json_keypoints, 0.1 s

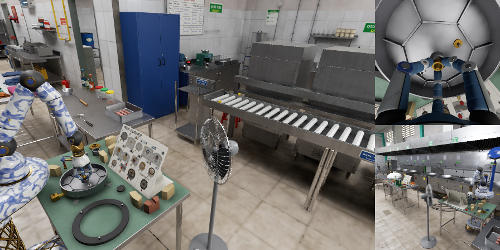R 285 -206 64, 0 -1 -100, 100 -4 0, 20, tips 0 -18 146, 16 8 146, -15 9 146. Base. Camera -374 -1114 880, 83 35 -44, 40 -92 3
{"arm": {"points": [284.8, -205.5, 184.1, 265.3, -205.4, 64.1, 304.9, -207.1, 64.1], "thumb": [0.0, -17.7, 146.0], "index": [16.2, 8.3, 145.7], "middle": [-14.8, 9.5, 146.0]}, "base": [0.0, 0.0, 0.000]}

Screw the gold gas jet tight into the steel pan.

{"arm": {"points": [285.0, -205.0, 183.9, 274.0, -200.3, 63.9, 295.8, -211.2, 63.9], "thumb": [0.0, -10.2, 142.9], "index": [6.1, 3.4, 141.7], "middle": [-6.5, 3.1, 141.6]}}
